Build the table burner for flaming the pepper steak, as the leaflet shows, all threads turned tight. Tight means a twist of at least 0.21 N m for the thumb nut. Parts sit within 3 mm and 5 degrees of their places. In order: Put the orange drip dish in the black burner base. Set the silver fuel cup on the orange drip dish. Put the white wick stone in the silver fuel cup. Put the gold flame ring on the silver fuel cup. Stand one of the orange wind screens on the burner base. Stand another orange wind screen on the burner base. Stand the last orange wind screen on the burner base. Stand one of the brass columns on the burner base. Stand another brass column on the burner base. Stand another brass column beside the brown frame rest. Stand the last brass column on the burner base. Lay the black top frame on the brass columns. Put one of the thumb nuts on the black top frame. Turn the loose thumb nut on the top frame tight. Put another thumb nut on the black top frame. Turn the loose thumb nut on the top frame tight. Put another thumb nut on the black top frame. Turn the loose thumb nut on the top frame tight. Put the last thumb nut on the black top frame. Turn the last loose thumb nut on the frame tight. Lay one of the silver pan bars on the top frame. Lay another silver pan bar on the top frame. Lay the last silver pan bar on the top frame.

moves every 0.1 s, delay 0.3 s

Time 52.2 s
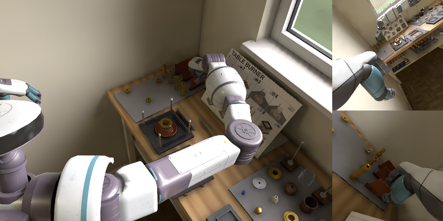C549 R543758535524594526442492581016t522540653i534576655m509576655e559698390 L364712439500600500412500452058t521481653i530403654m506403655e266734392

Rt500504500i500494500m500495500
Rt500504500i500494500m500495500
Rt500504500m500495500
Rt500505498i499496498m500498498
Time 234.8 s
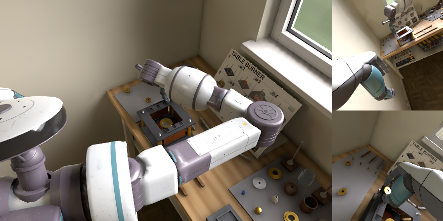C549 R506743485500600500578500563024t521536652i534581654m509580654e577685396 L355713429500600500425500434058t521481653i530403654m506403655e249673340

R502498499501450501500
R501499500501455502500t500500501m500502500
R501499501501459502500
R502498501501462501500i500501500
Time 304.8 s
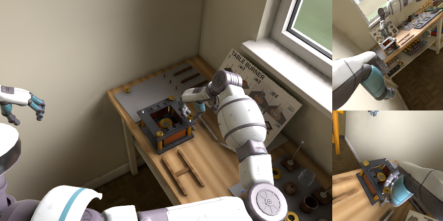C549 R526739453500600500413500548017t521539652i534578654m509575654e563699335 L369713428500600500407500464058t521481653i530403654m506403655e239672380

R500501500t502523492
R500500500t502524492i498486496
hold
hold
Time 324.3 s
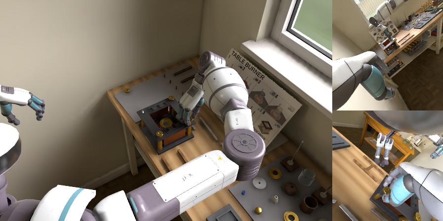C549 R525743453500600501425500434021t522537653i534579655m509578655e553680366 L369713428500600500407500464058t521481653i530403654m506403655e239673380

R501499498501558501500t504517495i498489497m500492497
R501498498501558501500t504517495
R501499498501555501500i498488497e517496443
R500499498502550502500
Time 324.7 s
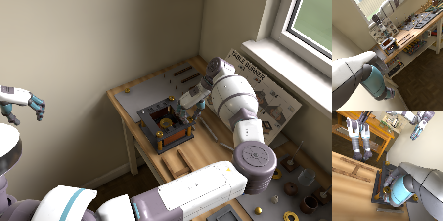C549 R526743453501600499400501495017t520539652i534578655m508576653e562679348 L370713428500600500407500464058t521481653i530403654m506403655e239672380

R500499498502546501500t503515496i499489497m500494498
R499499498502541501500t503514496i499490497m500495498
R499499499501537501500t503513497i499491497
R499499499501535501500t503511497i498492497m500496498
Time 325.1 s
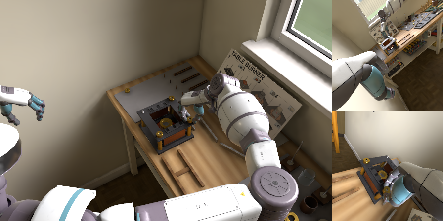C549 R526743453501600499422501563017t521539652i534578655m509576653e567678329 L369713428500600500407500464058t521481653i530403654m506403655e239672380

R499499499501535500500m500496499e502495486
R498499499501535500500t503510498i498493498m500497499
R498499499501535500500t503511497i499492498
R498499499501536500500m499496498
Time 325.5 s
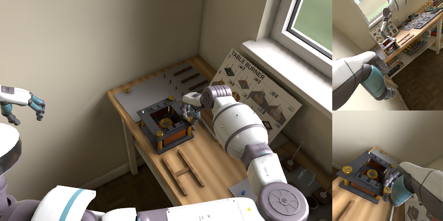C549 R526743453500600499464501593018t521539653i534578655m509576654e568677321 L369713428500600500407500464058t521481653i530403654m506403655e239672380

R498499500501539499500
R498499501500542499500
R498500501500546500500
R498500501500551500500
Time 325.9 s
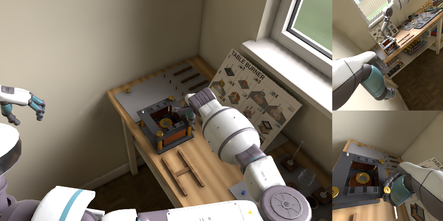C549 R526743452500600500512500599018t521539653i534578655m509576654e568677322 L370713428500600500407500464058t521481653i530403654m506403655e239672380

R498500502500554499500e488499552
R498500502499557499500m500497499
R498500503499558499500t502505499i499496499m500499500e479499563
R498500503499558499500t500501500i500501500m500501500
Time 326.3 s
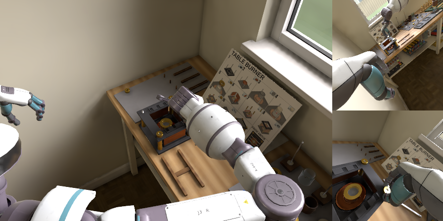C549 R525743452499600500570501572018t521539653i534578655m508576653e565678336 L369713428500600500407500464058t521481653i530403654m506403655e239672380

R499500502499544498500t501500500
R499500502498523498500t501500500i500502500m500501500
Rt501499500
Rt501499500i500502500m500501500
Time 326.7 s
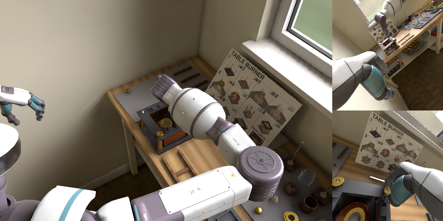C549 R525743453499600501600501502020t519537653i534578655m508577654e558679357 L369713428500600500407500464058t521481653i530403654m506403655e239672380

Rt501497500i500503500m500502500
R500500500500495500500i500502500m500502499
R500499500500476500500t500499500e510494479
R501498499500456500500t500501500
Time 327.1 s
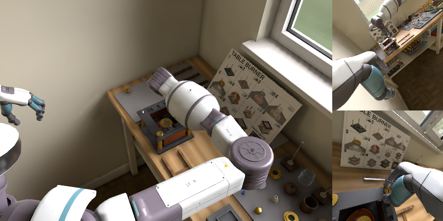C549 R525743453500600500600500491023t520536653i534580655m508579654e557679359 L369713428500600500407500464058t521481653i530403654m506403655e239672380

R501497498500444500500e521494446
R501497497501442501500i500501500m500500501
R501498498501443501500t500499500m501501501
R502499499501446501500
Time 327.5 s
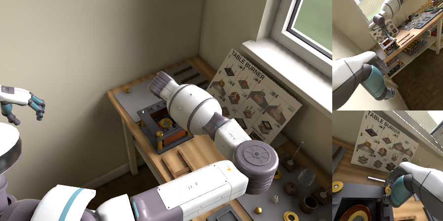C549 R525743453501600499592500539026t521535653i534581655m508580653e562677347 L369713428500600500407500464058t521481653i530403654m506403655e239673380

R502499500501450501500m501501501e509500455
R502499499502455501500
R501498499502459501500t501500500
R501501499501462501500
